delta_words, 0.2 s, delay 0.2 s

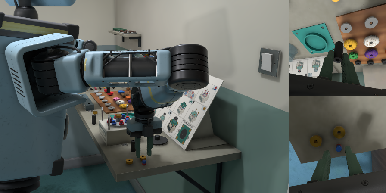R 0 483 1004, -1 100 0, 93 1 37, 29. L -185 380 1570, 41 91 -6, 15 0 99, 17. Base. Camera 529, 0 27 96, 100 -1 0

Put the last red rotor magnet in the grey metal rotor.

R right 1 down 7 tipaway 0 L right 0 close 3 B500500500
